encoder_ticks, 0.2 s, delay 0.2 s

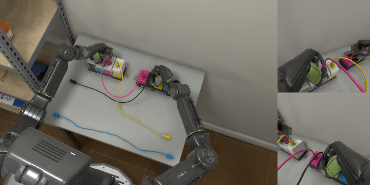R joints 58 38 -72 73 88 -31 25, 609 -108 85, -7 61 -79, 99 15 3, 4, tips 18 33 107, 19 58 108, 7 45 62, -10 43 56, -22 42 51. L joints 36 12 -12 77 49 -68 14, 609 93 119, -7 -62 -78, -99 15 -3, 4, tips 18 -33 106, 20 -58 108, 7 -46 62, -10 -43 56, -22 -42 51. Torso joints 454. Base. Camera 15 -237 1378, 36 11 -93, 33 -95 1
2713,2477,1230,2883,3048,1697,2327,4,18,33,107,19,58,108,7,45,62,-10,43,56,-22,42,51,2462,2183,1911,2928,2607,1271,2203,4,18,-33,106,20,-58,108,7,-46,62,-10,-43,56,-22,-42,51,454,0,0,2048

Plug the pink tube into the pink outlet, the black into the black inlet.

2706,2471,1233,2871,3056,1701,2310,0,18,40,103,20,49,103,6,45,62,-10,43,56,-21,42,51,2458,2183,1911,2923,2609,1277,2196,0,18,-37,104,20,-50,103,7,-46,62,-10,-43,56,-22,-43,51,454,0,0,2048
